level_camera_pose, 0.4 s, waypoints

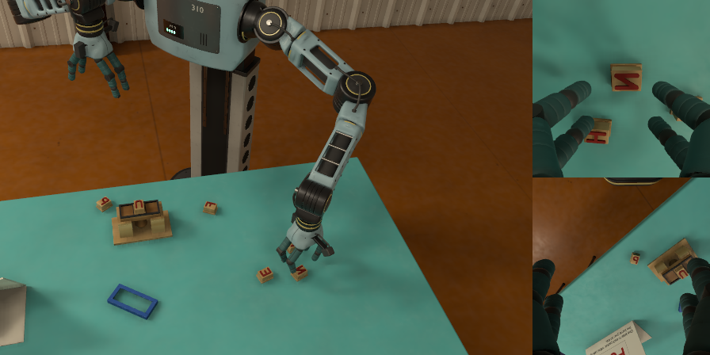R -341 771 1073, 0 100 0, 90 0 -43, 112, tips 19 -66 131, 19 66 131, -19 66 131, -19 -66 131. L 183 1056 786, 0 100 0, -82 0 -58, 52, tips 19 35 131, 19 -34 131, -19 -34 131, -19 34 131. Base. Camera 1110, 7 70 71, 100 -9 0
R415693518500600500590500457112t500500500i500500500m500500500r500500500 L546764447500600500418500442052t500500500i500500500m500500500r500500500 B500500500

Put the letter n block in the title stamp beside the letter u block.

L544771447500600500419500441041t500496500i500503500m500503500r500497500
